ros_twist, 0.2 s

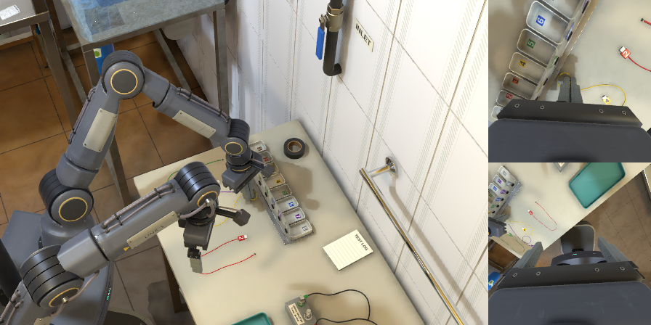R 440 69 302, 0 0 -100, 0 -100 0, 110. L 473 382 21, 15 -9 -98, -49 -87 0, 1. Camera 690 -678 1711, -12 56 -82, 98 19 -1

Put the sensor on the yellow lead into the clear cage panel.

right_twist: {linear: {x: 0.000, y: 0.000, z: 0.000}, angular: {x: 0.00, y: 0.00, z: 0.00}}
right_gripper: {position: 0.110}
left_twist: {linear: {x: -0.037, y: -0.046, z: 0.007}, angular: {x: 0.03, y: 0.03, z: 1.55}}
left_gripper: {position: 0.000}
